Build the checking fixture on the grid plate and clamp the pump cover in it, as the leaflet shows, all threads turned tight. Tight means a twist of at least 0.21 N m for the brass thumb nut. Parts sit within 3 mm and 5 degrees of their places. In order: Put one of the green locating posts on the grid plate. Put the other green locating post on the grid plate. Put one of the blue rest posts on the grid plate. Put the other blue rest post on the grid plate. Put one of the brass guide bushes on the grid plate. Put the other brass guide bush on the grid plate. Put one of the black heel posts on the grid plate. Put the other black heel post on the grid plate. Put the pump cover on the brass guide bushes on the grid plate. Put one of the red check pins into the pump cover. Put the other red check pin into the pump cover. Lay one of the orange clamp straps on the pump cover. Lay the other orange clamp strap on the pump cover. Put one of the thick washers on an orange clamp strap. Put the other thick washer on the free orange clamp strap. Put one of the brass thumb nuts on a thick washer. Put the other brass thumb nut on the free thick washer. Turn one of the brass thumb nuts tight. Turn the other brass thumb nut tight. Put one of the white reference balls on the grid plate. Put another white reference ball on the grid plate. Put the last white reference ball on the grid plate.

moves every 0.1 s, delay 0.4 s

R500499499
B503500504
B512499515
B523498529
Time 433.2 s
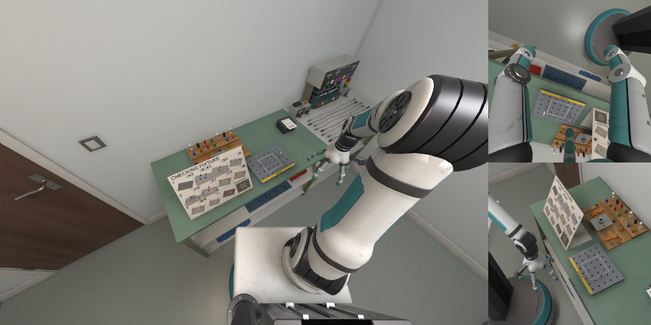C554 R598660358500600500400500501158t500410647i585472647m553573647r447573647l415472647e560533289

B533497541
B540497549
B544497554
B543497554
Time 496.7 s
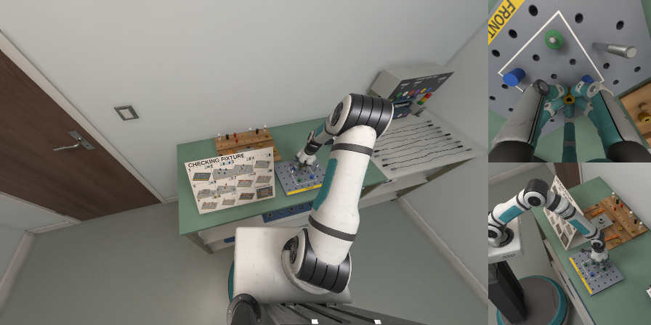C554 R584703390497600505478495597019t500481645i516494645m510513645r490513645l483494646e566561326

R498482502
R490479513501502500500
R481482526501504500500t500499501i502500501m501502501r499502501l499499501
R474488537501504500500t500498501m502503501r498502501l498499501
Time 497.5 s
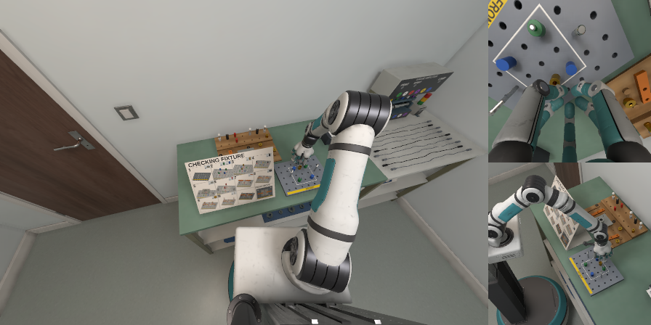C554 R578694398497600506482494598020t500481645i518494645m511514645r490514645l482494646e562558325

R470498544503506500500
R470498544503506500500
R470498543503506500500
R470498542503506501500
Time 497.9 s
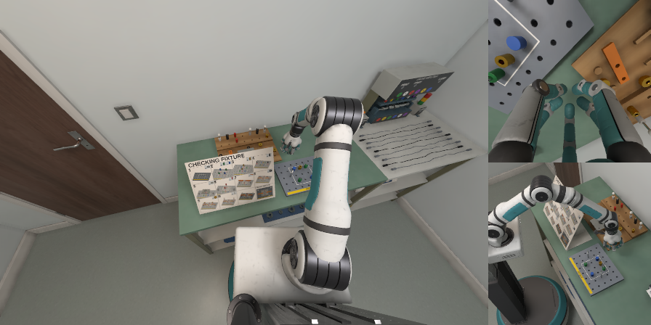C554 R565693417498600509491491599025t500479646i519493646m512517646r488517646l481494646e556566332

R471498542503506501500
R475500537502504500500
R479502532502503500500
R483504524502503501500
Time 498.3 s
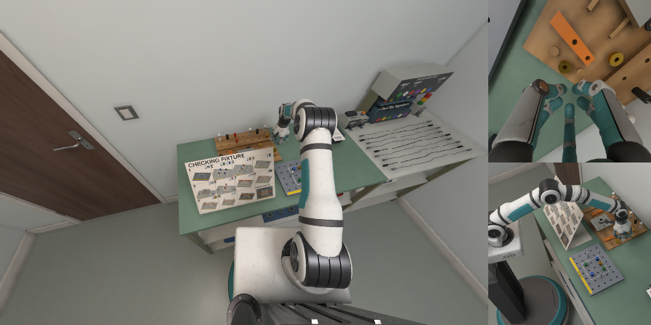C554 R552693437499599512500488599025t500479647i520493646m512517646r488517646l481494646e549578340

R490507515502502501500
R495506507502501500500
R499502502
hold
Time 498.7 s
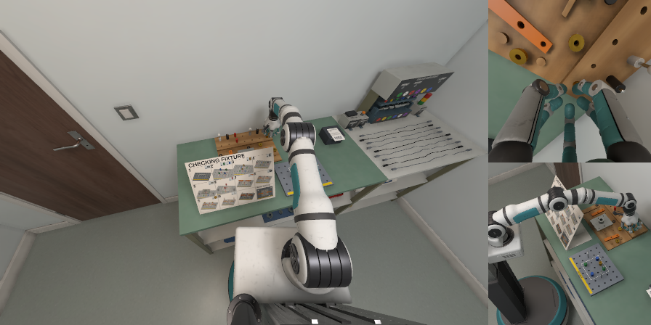C554 R541693453500599514506486599025t500479647i520493646m512517646r488517646l481494646e543597346

hold
R501499499
hold
hold
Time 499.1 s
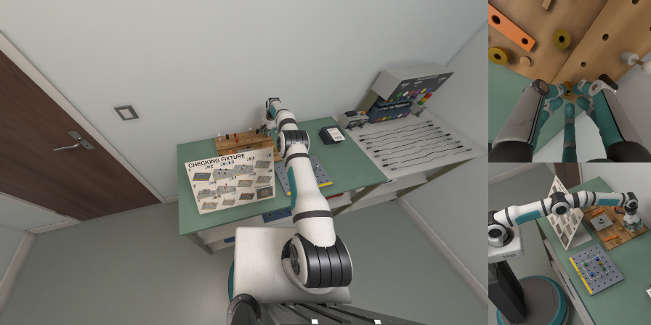C554 R539696456500599516508484598025t500479647i520493646m512517646r488517646l481494646e542607347

R502506498t500497500i503499500m502502500r498502500l497499500
R502513498
R502513499
R501509499
R501504498r500501500
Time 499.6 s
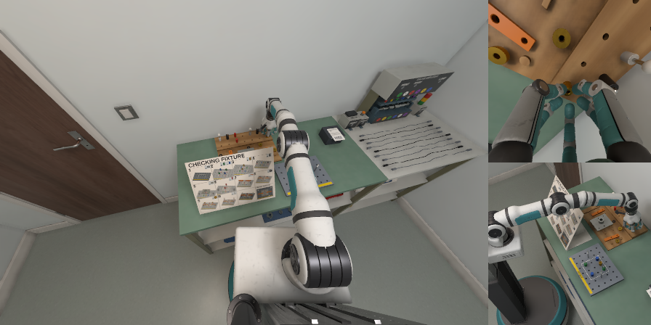C554 R539696456500599516508484598025t500479647i520493646m512517646r488517646l481494646e542607347

hold
hold
hold
hold
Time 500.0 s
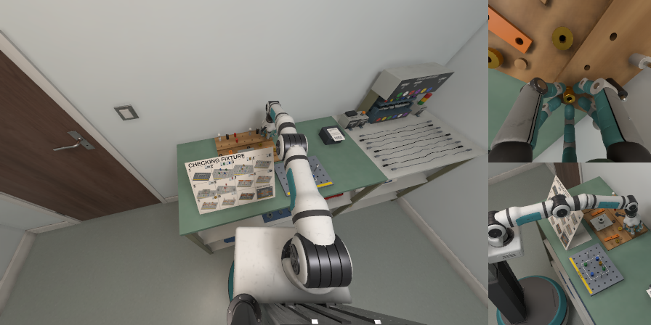C554 R539701456500599516508484598031t500476647i522492646m514519646r486518646l478493646e542612348

hold
R502498498
hold
R501499498
hold
Rt500502500i499501500m499499500r501499500l501500500
Rt500505500i496502500m497496500r503496500l504501500
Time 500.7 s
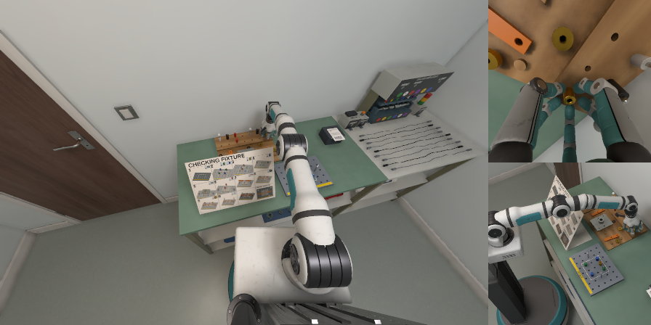C554 R540701456500599516508484598031t500476647i522492646m514519646r486519646l478493646e542612348

R501498498
Rt500505500i496501500m497496500r503496500l504502500
Rt500505500i496501500m497496500r503496500l504502500
Ri496501500l504502500
Rt500504498i494502497m496494497r504494497l506502497
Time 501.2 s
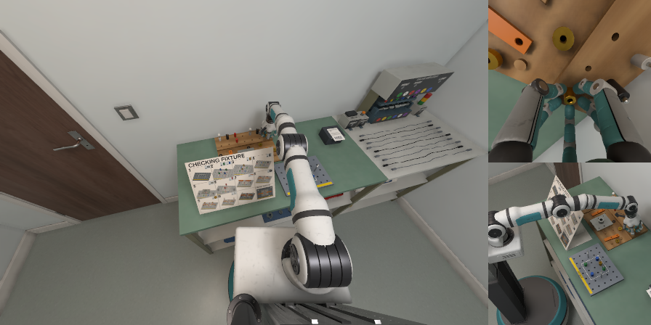C554 R540702456500599516508484598026t500479647i521493646m513517647r488517647l480493646e542612348

Rt500513491i482506488m488484487r511484487l518505488
R501497498t500520486i473509480m482476478r517476478l526508480
R501489498t500518488i476508483m485479481r515479482l523507483
R502481497t500522485i472509478m483475477r518477478l526509479
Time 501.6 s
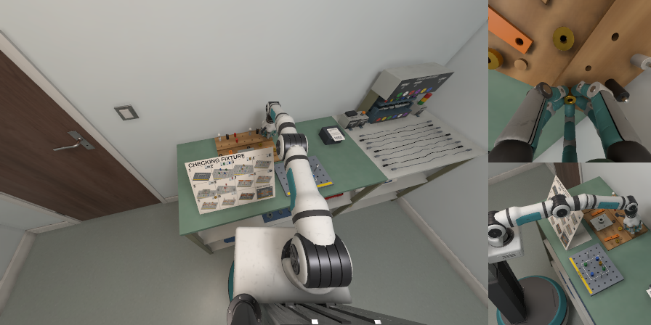C554 R540701456500599516508484598018t500484647i517495647m510514647r490514647l483495646e542612348

R507480489500499501500t500523484i471510477m482474476r519476477l527510478
R512483480
R516486473499498500500
R520491465499497499500
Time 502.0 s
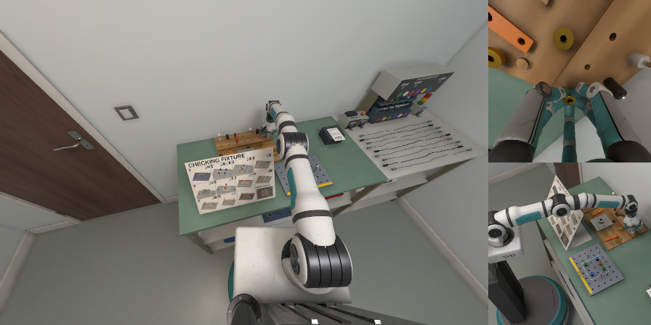C554 R540699456500599516508484598014t500485645i515495645m508512645r491511645l486495644e542610348

R523495460499496500500
R525497456499496500500
R527499454499496500500
R527499453499495500500
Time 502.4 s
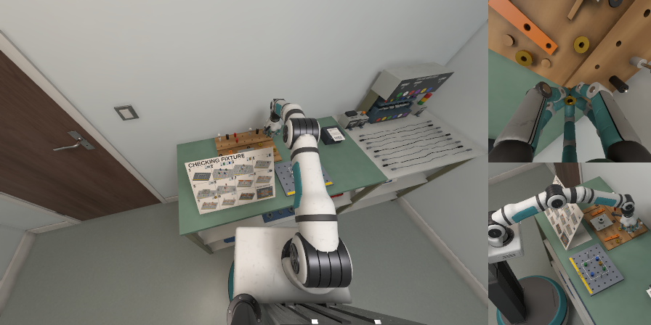C554 R544693449499599516506485599013t500485645i514495645m508512645r492511645l487496644e544592345

R528499452498495500500
R528499453498495500500
R527499454499495500500
R527498453499494499500m483473476l527509479
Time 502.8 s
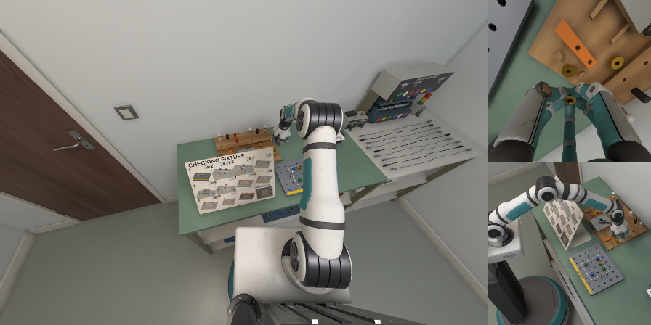C554 R555692428498599515499485599013t500485645i514495645m508512645r492511645l487496644e549573337

R527498453499494499500
R527499454499495500500
R527499454498496500500
R527500453498496500500
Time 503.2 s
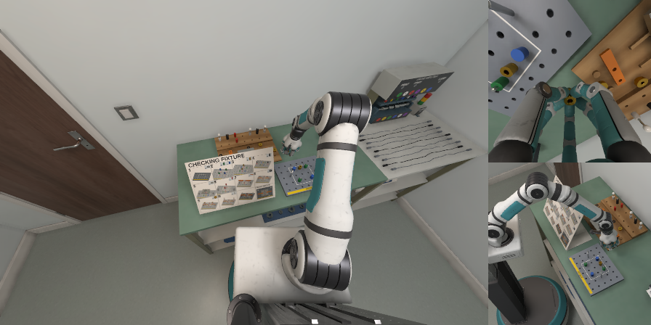C554 R567692408497599514491486599013t500485645i514495645m508512645r492511645l487496644e555560328

R526502454499495500500
R524507458499496500500
R520512465499497500500
R513514477499498500500
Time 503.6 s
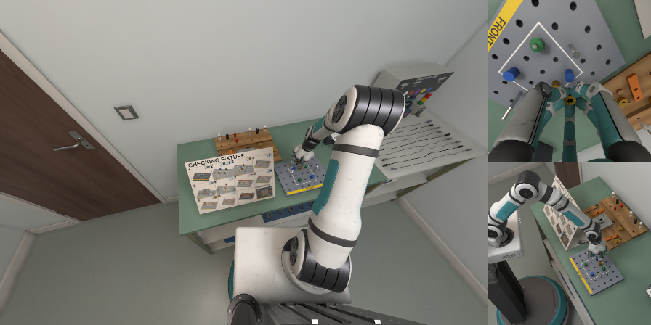C554 R579692388497599512483488598013t500485645i515495645m509512645r492511645l487496644e561552319

R506513488
R502508495500499499500
hold
hold
